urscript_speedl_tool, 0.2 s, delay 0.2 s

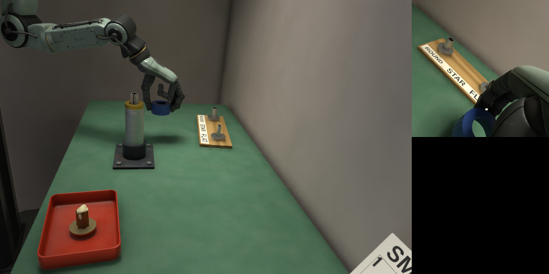R -113 340 978, 1 100 0, 97 0 25, 53, tips 19 20 148, 31 92 150, 8 92 150, -14 50 69. Camera 1245, 4 41 91, 99 -10 0

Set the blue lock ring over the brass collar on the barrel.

speedl(in_tool([-0.103, -0.094, -0.176, -0.01, 0.00, -0.34]), a=5)
rq_move(170)
set_thumb([0.005, 0.052, -0.015])
set_index([-0.004, -0.022, -0.006])
set_middle([0.000, -0.027, -0.010])
set_ring([0.000, 0.000, 0.000])
